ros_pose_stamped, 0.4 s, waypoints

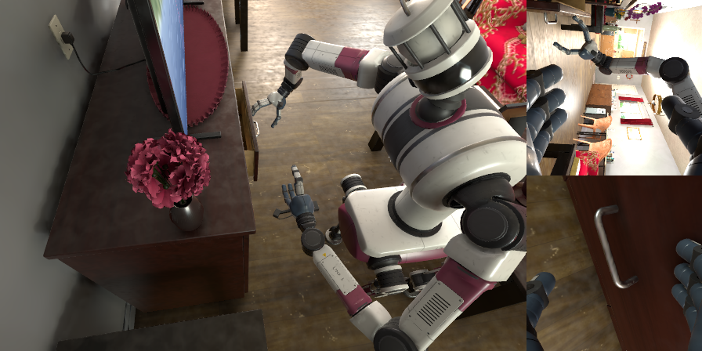R 502 -636 141, 62 28 -74, 79 -22 58, 112, tips 0 -66 145, 23 63 147, 0 64 146, -23 64 146. L 489 -127 327, 5 -100 1, 1 1 100, 90, tips 0 54 145, 23 -54 147, 0 -53 147, -23 -53 147. Camera 711 401 1117, -13 -57 -81, -99 15 5
right_pose: {position: {x: 0.5024, y: -0.6356, z: 0.1412}, orientation: {x: 0.700, y: 0.615, z: 0.347, w: 0.107}}
right_gripper: {position: 0.1118}
right_thumb: {thumb_x: 0.0000, thumb_y: -0.0657, thumb_z: 0.1445}
right_index: {index_x: 0.0230, index_y: 0.0630, index_z: 0.1473}
right_middle: {middle_x: 0.0000, middle_y: 0.0638, middle_z: 0.1464}
right_ring: {ring_x: -0.0230, ring_y: 0.0640, ring_z: 0.1462}
left_pose: {position: {x: 0.4892, y: -0.1266, z: 0.3273}, orientation: {x: 0.703, y: 0.021, z: 0.017, w: 0.710}}
left_gripper: {position: 0.0898}
left_thumb: {thumb_x: 0.0000, thumb_y: 0.0544, thumb_z: 0.1452}
left_index: {index_x: 0.0230, index_y: -0.0535, index_z: 0.1467}
left_middle: {middle_x: 0.0000, middle_y: -0.0531, middle_z: 0.1468}
left_ring: {ring_x: -0.0230, ring_y: -0.0531, ring_z: 0.1468}

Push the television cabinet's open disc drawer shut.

right_pose: {position: {x: 0.5721, y: -0.6356, z: 0.1411}, orientation: {x: 0.699, y: 0.615, z: 0.349, w: 0.109}}
right_gripper: {position: 0.1159}
right_thumb: {thumb_x: 0.0000, thumb_y: -0.0663, thumb_z: 0.1446}
right_index: {index_x: 0.0230, index_y: 0.0689, index_z: 0.1453}
right_middle: {middle_x: 0.0000, middle_y: 0.0676, middle_z: 0.1455}
right_ring: {ring_x: -0.0230, ring_y: 0.0683, ring_z: 0.1462}
left_pose: {position: {x: 0.4892, y: -0.1267, z: 0.3271}, orientation: {x: 0.703, y: 0.021, z: 0.016, w: 0.710}}
left_gripper: {position: 0.0899}
left_thumb: {thumb_x: 0.0000, thumb_y: 0.0553, thumb_z: 0.1451}
left_index: {index_x: 0.0230, index_y: -0.0535, index_z: 0.1468}
left_middle: {middle_x: 0.0000, middle_y: -0.0536, middle_z: 0.1468}
left_ring: {ring_x: -0.0230, ring_y: -0.0536, ring_z: 0.1467}
